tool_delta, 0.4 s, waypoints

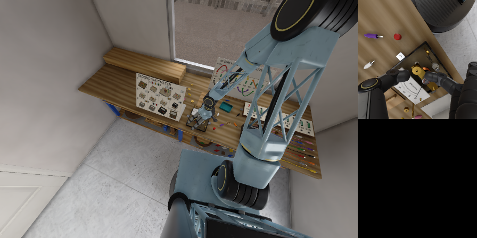R 199 831 460, 0 100 0, -90 0 -44, 32, tips 0 -29 157, 30 122 160, 0 26 160, -30 121 160. Base. Camera 1663, 0 87 49, 100 0 0

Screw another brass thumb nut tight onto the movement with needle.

R498499492500500501504t500498500i500503497m500502500r500503497 B500500500
